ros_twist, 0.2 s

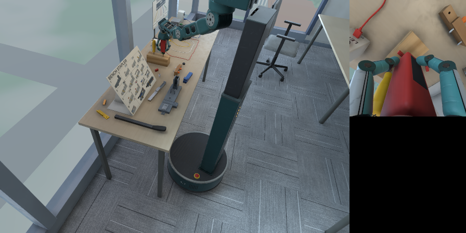R 594 -310 142, 0 0 -100, -46 89 0, 42, tips 0 -27 151, 25 14 151, -27 16 152. Base. Camera -261 1054 1024, 31 -62 -72, -86 -51 7

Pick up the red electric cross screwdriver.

twist: {linear: {x: 0.001, y: -0.002, z: 0.045}, angular: {x: 0.00, y: 0.00, z: 0.00}}
gripper: {position: 0.027}
thumb: {thumb_x: 0.000, thumb_y: 0.001, thumb_z: 0.005}
index: {index_x: -0.002, index_y: 0.001, index_z: 0.005}
middle: {middle_x: 0.000, middle_y: 0.000, middle_z: 0.000}
cmd_vel: {linear: {x: 0.000, y: 0.000}, angular: {z: 0.00}}
